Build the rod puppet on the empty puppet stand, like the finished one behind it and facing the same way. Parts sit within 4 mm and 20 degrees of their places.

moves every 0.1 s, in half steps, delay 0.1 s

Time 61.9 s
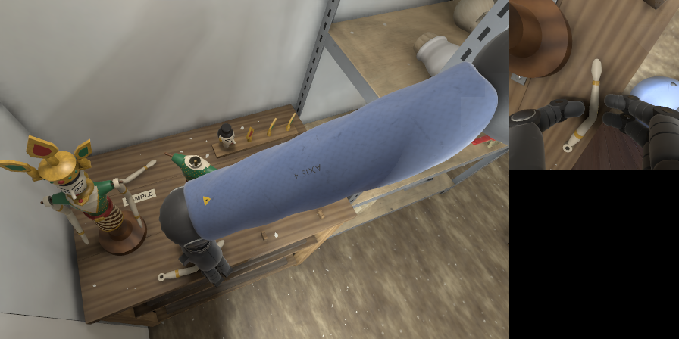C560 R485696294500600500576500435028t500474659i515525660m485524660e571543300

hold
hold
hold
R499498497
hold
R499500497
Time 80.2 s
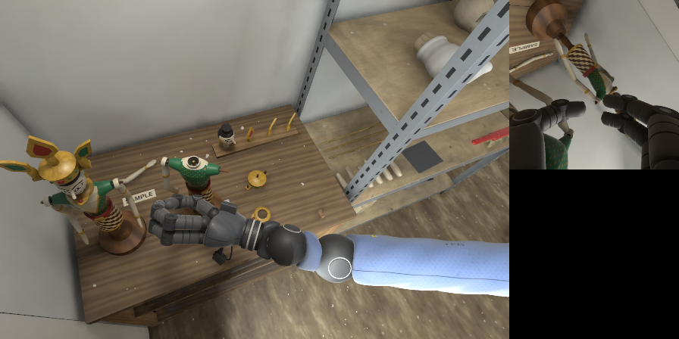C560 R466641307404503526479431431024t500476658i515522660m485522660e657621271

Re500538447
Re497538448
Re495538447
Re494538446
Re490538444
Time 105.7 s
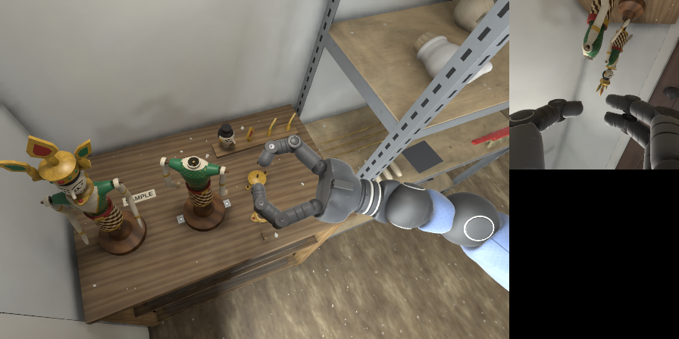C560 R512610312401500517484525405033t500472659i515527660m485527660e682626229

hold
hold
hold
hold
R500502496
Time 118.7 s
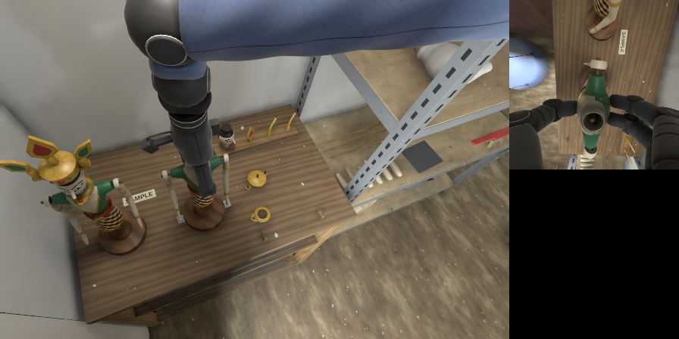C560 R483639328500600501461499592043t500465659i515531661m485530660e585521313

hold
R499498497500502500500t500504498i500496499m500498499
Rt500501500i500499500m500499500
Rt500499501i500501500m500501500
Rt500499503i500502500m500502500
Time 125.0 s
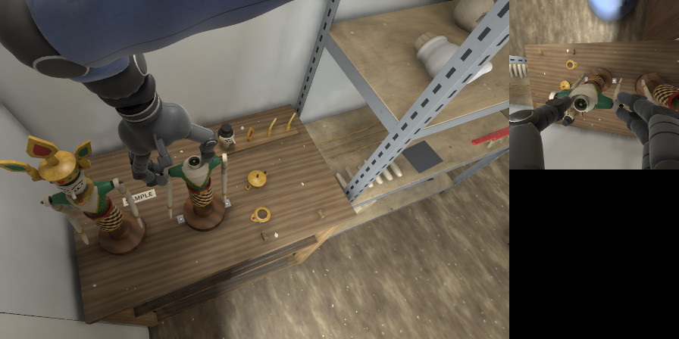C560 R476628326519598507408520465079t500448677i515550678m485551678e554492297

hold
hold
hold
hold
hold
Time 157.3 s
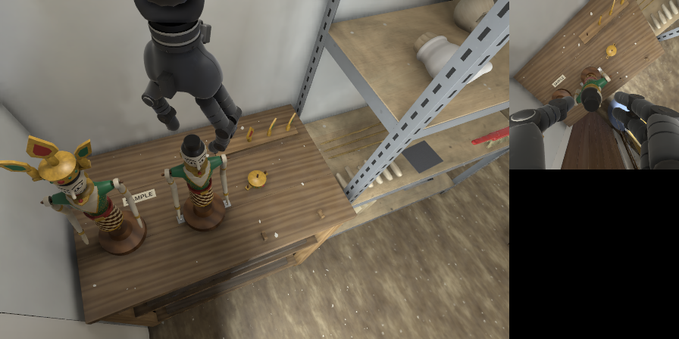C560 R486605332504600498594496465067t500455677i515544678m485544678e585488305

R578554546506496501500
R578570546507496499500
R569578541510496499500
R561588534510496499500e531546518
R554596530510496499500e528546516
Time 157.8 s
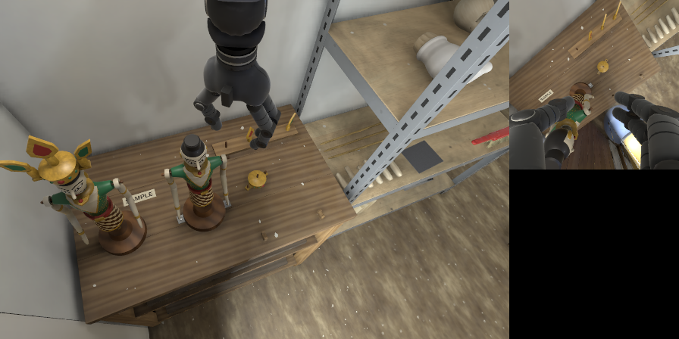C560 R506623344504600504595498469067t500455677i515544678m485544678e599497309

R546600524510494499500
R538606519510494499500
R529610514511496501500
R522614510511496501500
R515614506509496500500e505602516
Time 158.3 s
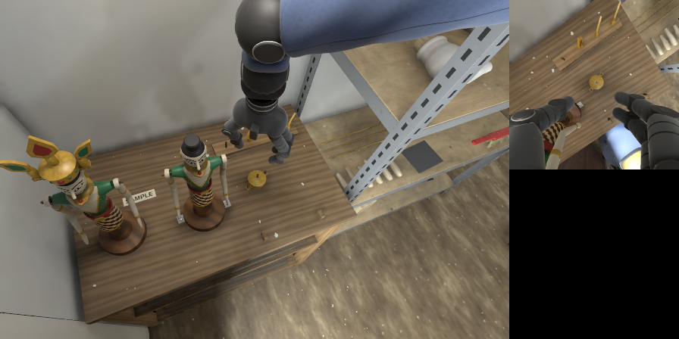C560 R517652351504599512596499473067t500455677i515544678m485544678e602513313

R508608502507496499500e515622515
R506594501507496499500e509604509
R504574497e498572503
R499546497e490540501
R498526495e493526501
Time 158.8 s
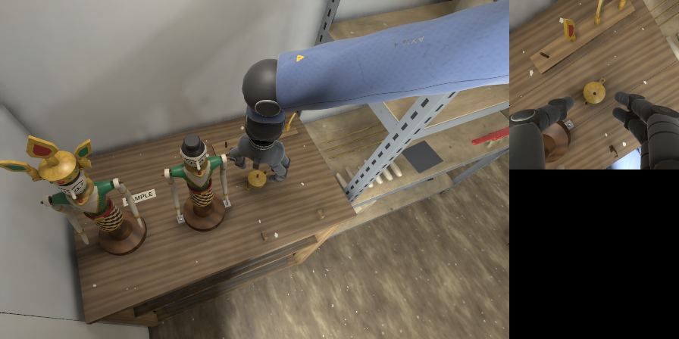C560 R519678353505599517597500476067t500454677i515544678m485544678e603534315

R497508498
hold
R500496500
hold
hold
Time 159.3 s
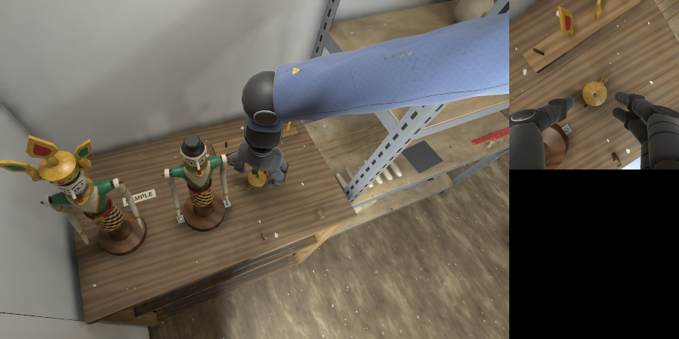C560 R519680352504598517597500476067t500454677i515544678m485544678e602535315

hold
R501508503500508500500
R502522505500514500500
R502542508501516498500
R502550508501516498500
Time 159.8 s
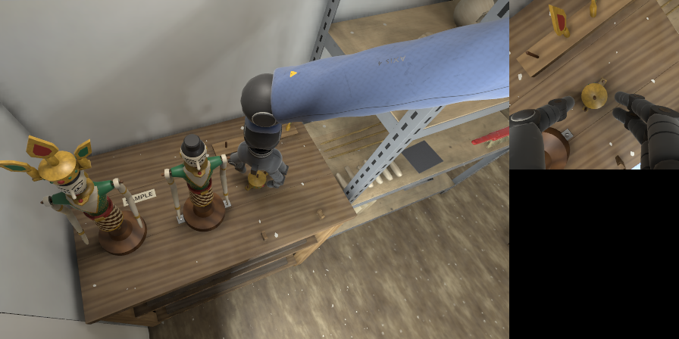C560 R519685354506598516595500468067t500454677i515544678m485544678e600540315

R504544505
R501526503
R500510500502500501500
R501500498
hold
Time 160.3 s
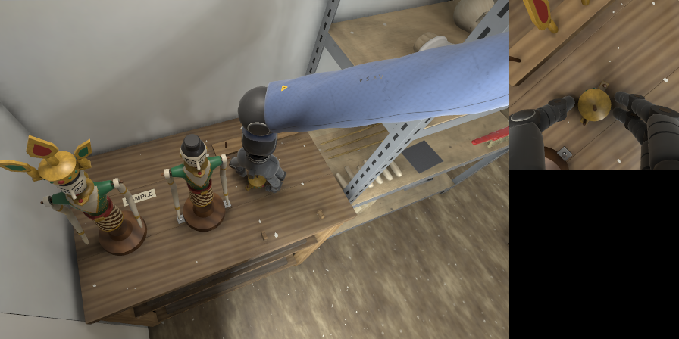C560 R519693355507598516593500464067t500454677i515544678m485544678e599545315

Rt500504500i500496500m500496500
Rt500505500i500495500m500495500
Rt500505500
Rt500505500i500495500m500495500
Rt500505500i500495500m500495500
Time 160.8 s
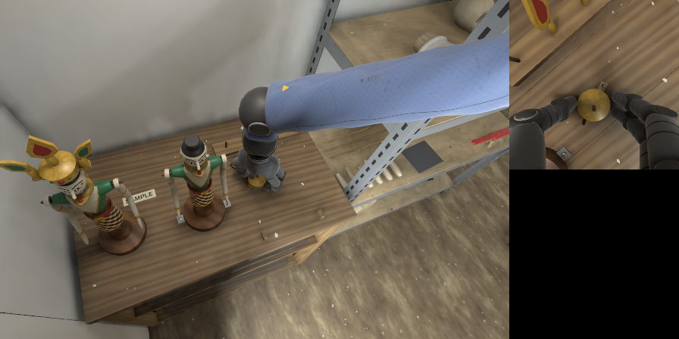C560 R520693355507598516593500464057t500460677i515539678m485540678e599545315

Rt500505500i500495500m500495500
Rt500505500i500495500m500495500
Rt500505500i500495500m500495500
Rt500500499i500501500m500495500
Rt500501500i500499500m500499500
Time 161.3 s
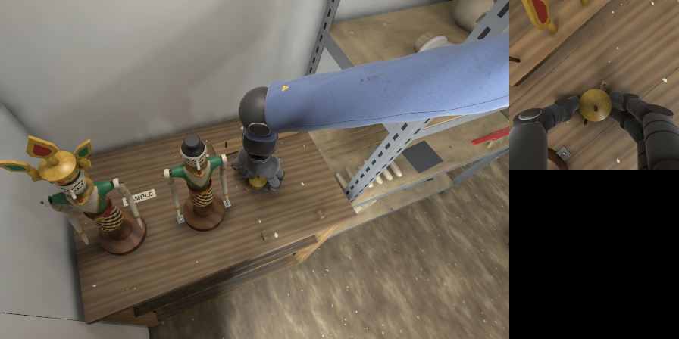C560 R520693355507598516593499464049t500464677i515535678m485536678e599545315

Rt500505499i500497499m500498499
Rt500508499i500494499m500496499
Rt500509498i500493499m500494499
hold
Rt500508498i500493499m500493499
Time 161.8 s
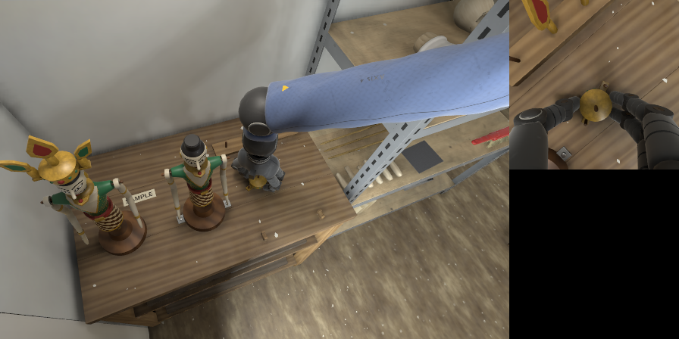C560 R520693355507598516593500464047t500466677i515535678m485536678e599545315

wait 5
R498498499
hold
hold
hold
R499488497
R499472497
R498446499
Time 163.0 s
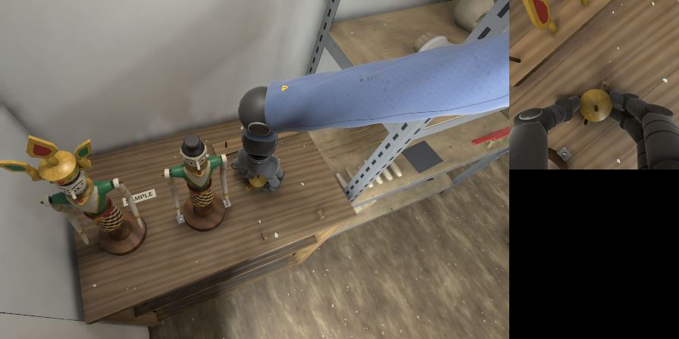C560 R519691355507598516593500464046t500466677i515535678m485535678e599544315

R497422496
R494400494500504500500
R492384493500508500500e507436499
R489378491500510500500e504430497
R484376488498510499500
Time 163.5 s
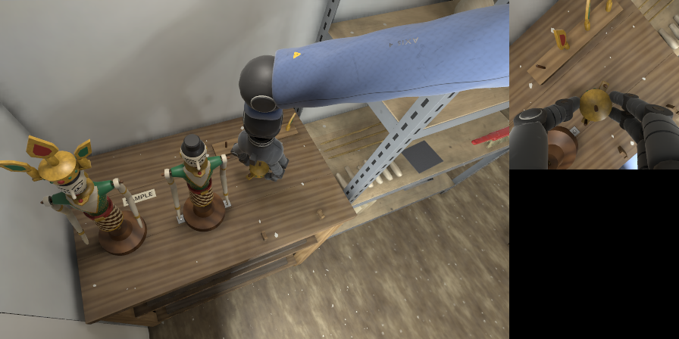C560 R518668355506598517592501461046t500466677i515535678m485535678e604527315

R482376488498512499500
R480376487498514499500
R478378483499514497500
R474378481499514497500e479438488
R469380478498516499500e476438486
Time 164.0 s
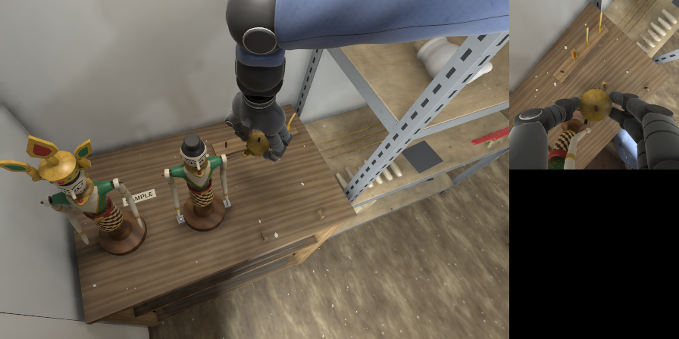C560 R514636351508598516587501451046t500466677i515535678m485535678e604510313

R466382474498516499500e471442486
R465388473499514497500e467448486
R459394470499514497500e459438479
R452400466498514499500e440404464
R445400460500514500500e426372445
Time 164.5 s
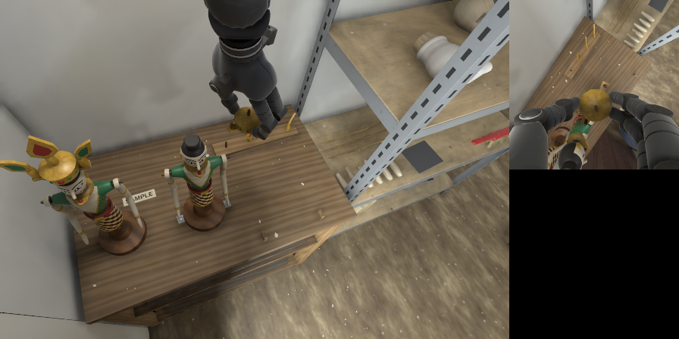C560 R505607345510599514579500439046t500466677i515535678m485535678e595490307

R440416455501512498500e419378436
R440440452501510498500e424424451
R438472456500508500500e434476475
R439500457497506501500e441508490
R450528463498504499500
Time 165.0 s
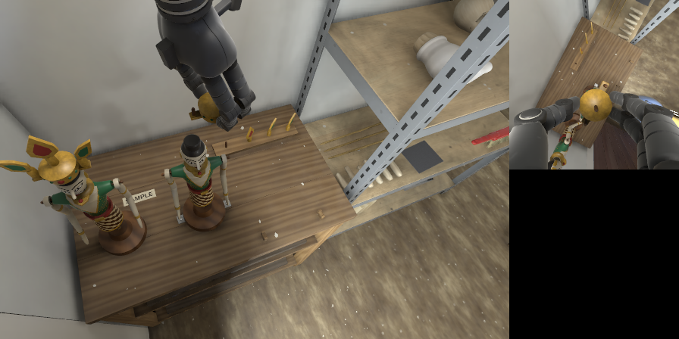C560 R489592333512598513573500432046t500466677i515535678m485535678e577472296

R461542471500504500500
R477538480
R491526488
R498510495
R500502496
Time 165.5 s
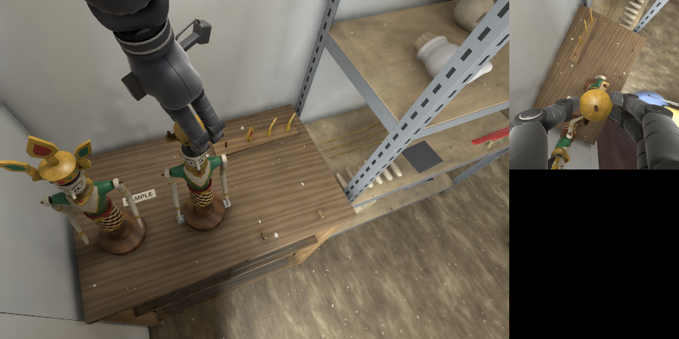C560 R482601329513598512572499430046t500466677i515535678m485535678e571478297

hold
hold
hold
R497500496
R497504496499502497500
R497508496
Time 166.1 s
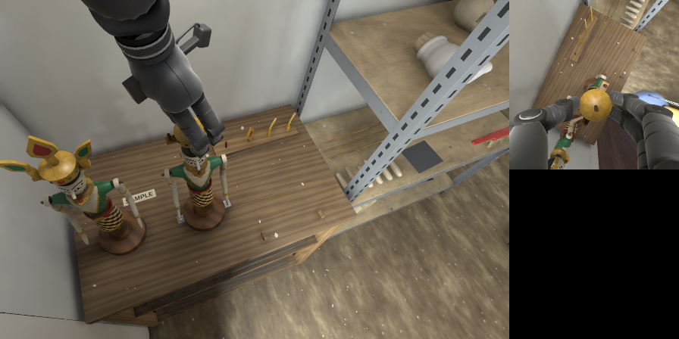C560 R482601328513598512572499430046t500466677i515535678m485535678e570478297

R497510496498500499500
R499508497
R501508498
R501508498
R499508497
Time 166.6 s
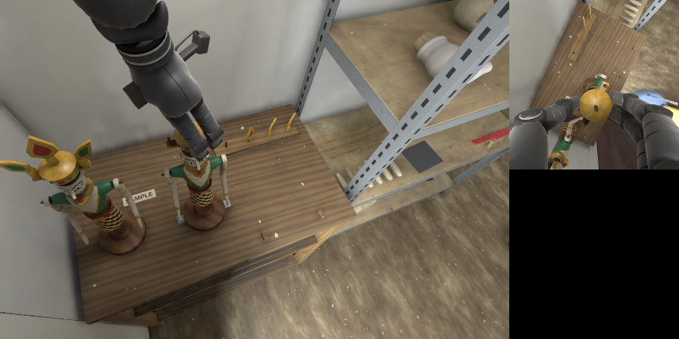C560 R481605328514598511571498430046t500466677i515535678m485535678e569480298

R497508496
R498508495
R500504496
R499500497
R499498497
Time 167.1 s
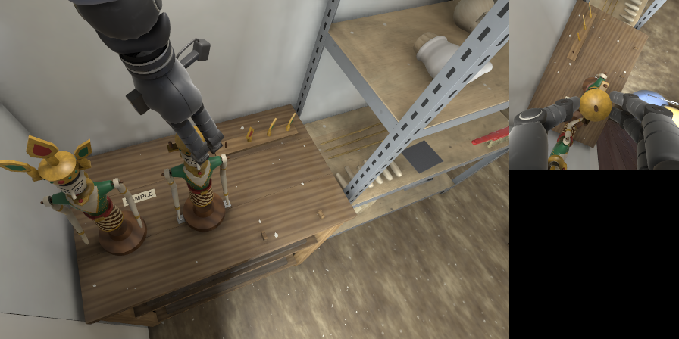C560 R481607328514598511571498430046t500466677i515535678m485535678e569482298

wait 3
Rt500504499i500496499m500497499
Rt500501500i500499500m500499500
Rt500499500i500501500m500501500
Rt500497500i500503500m500503500
Rt500496500i500504500m500504500
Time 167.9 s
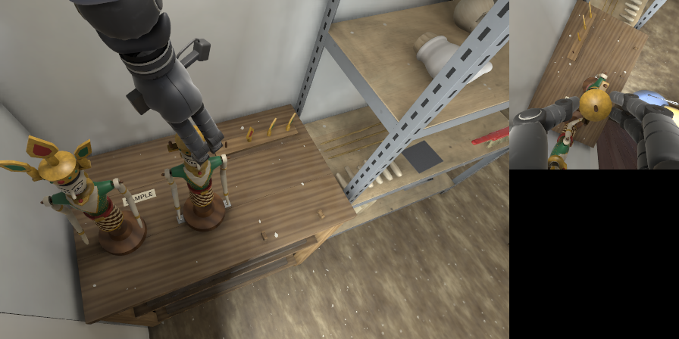C560 R481607328514598511571498430049t500464677i515536678m485536678e569482298

Rt500493500i500506500m500507500
Ri500504500m500504500
Rm500502500
hold
hold
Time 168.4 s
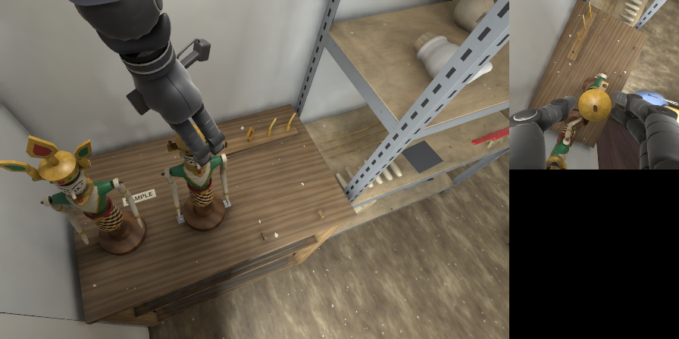C560 R481607328514598511571498430061t500457677i515541678m485542678e569482298

hold
hold
hold
hold
hold
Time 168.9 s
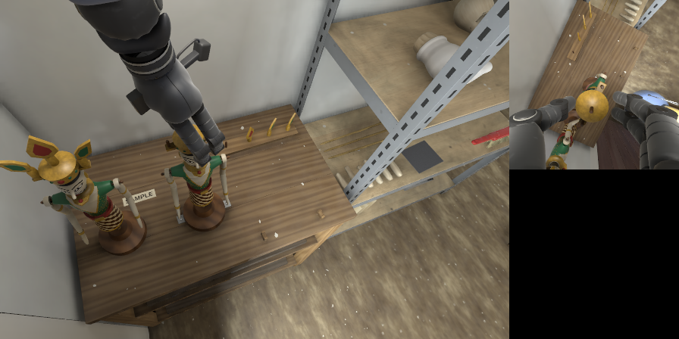C560 R481607328514598511571498430062t500457677i515541678m485542678e569482298

R497486496
R497474494
R493458492
R494448494t500504500i500496500m500496500
R499448506t500512500i500488500m500488500e498476487
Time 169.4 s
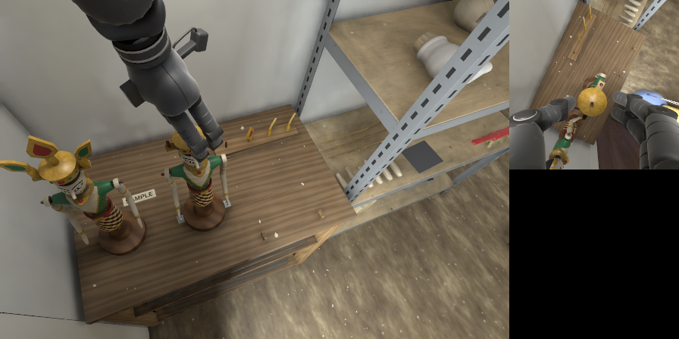C560 R480599328513598511571498430060t500458677i515541678m485541678e570478297

R510460524500498500500t500512500i500488500m500488500e504482493
R526478549t500513500i500488500m500488500e516498504
R538498572497496501500t500511500i500489500m500488500e524514514
R544526584496496503500t500504499i500497499m500498499e527530522
R547544588496494503500t500503500i500497500m500498500
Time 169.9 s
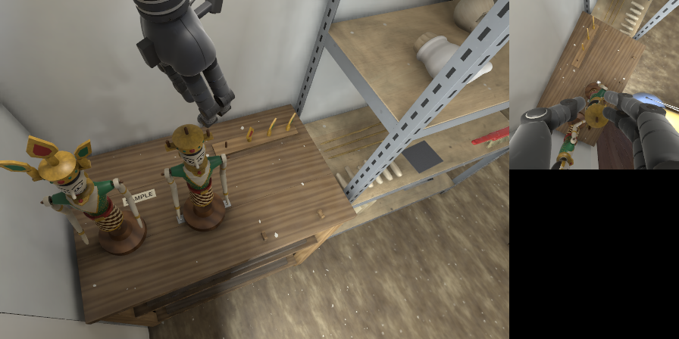C560 R488597343512599509573498432026t500475677i515524678m485524678e575477298

R547558584498494503500t500502500i500499500m500499500
R542568576497492505500t500505499i500496500m500496500
R541576571497492505500t500501500i500499500m500499500
R536582566497492505500t500503499i500498499m500498499e518580533
R536588563497492505500t500499500i500499500m500498500e520592534
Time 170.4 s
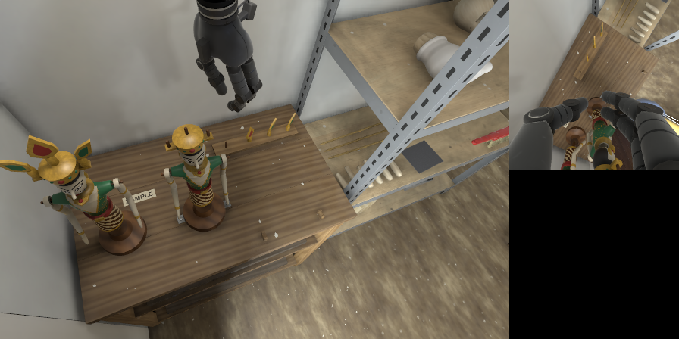C560 R499616364508600506578497437021t500478676i515522678m485523678e581492306

R534592562499492506500t500502500i500498500e515594531
R531594559499492506500t500504499i500496499m500497499e514604528
R530596553497492505500t500506498i500495499m500496499e503602523
R529600551497492505500t500497501i500501501m500500501e501608519
R524598548500494504500e497606514
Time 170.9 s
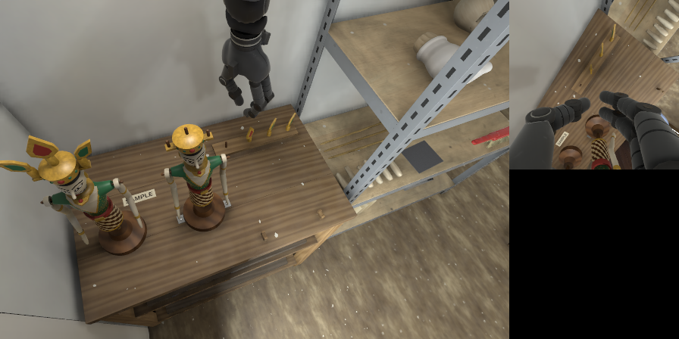C560 R508642380503600502582498443014t500482675i515518677m485519677e584517312

R524602543500494504500i500503501m500502501e486598508
R521598537500494504500
R517584528
R510564519501498503500
R504540509e484558496
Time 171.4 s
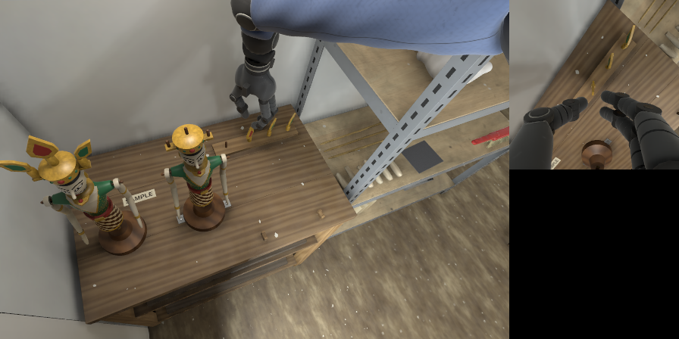C560 R513666390500600500585500447021t500477677i515521678m485521678e580537313

R502522501e489548499
R502510497e493534496
R499500497e489520496
Re486514497
R498498495
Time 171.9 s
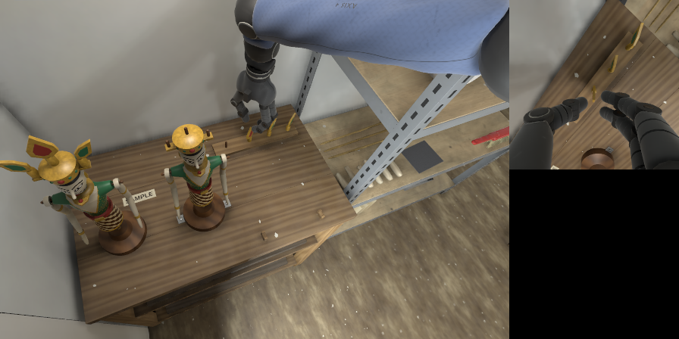C560 R513670391500600501585500447021t500477677i515521678m485521678e581542313

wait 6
R500496496
hold
hold
hold
R499504497
R501516498
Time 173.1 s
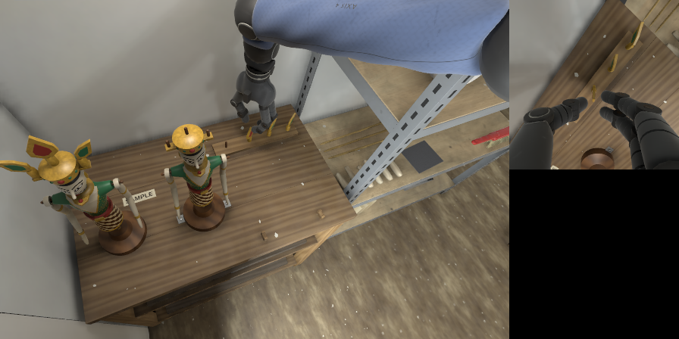C560 R513670391500600501585500447021t500477677i515521678m485521678e581542313

R502532497
R502542497
R499544497
R499540497
R500528496
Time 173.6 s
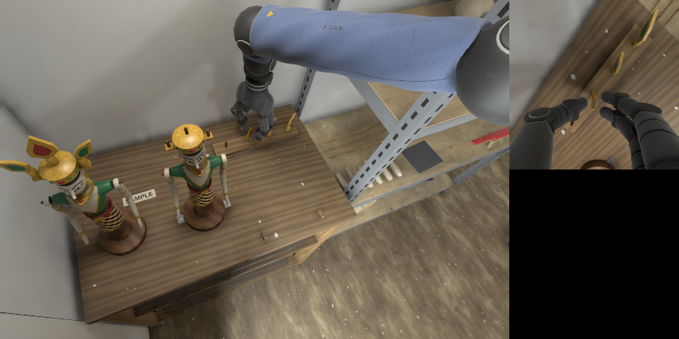C560 R513682391500600500585500447021t500477677i515521678m485521678e578550312

R500516496
R500506496
hold
hold
Rt500505500i500495500m500496500
Rm500495500
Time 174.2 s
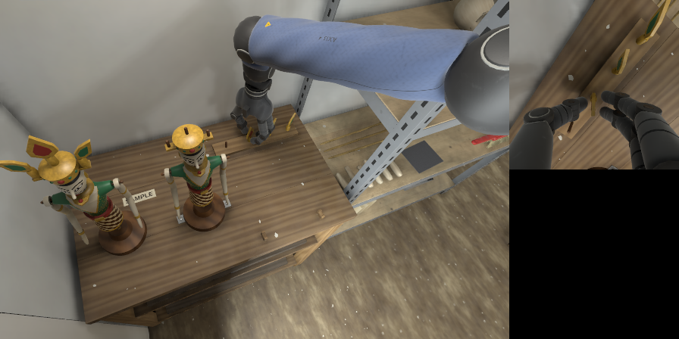C560 R513684391500600501585500447021t500478677i515521678m485521678e577552311

Rt500506500i500494500m500495500
Rt500505500i500494500m500495500
Rt500505500i500494500m500495500
Rt500505500i500494500m500495500
Rt500505500i500494500m500494500
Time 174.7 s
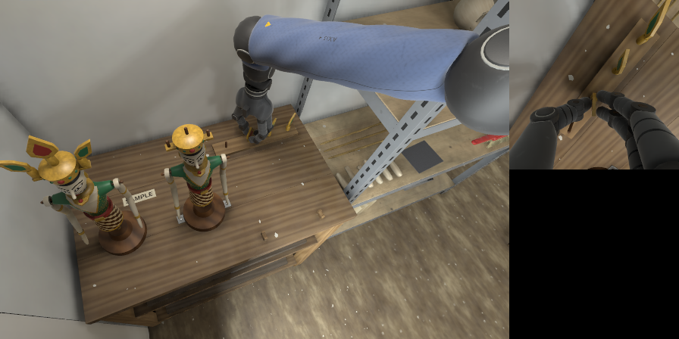C560 R513684391500600501585500447004t500486677i515512679m485513678e577552311

Rt500502499i500498499m500499499
Rt500504498i500497498m500497498
Rt500508496i500495497m500495497
Rt500509496i500494497m500494497
Rm500494498
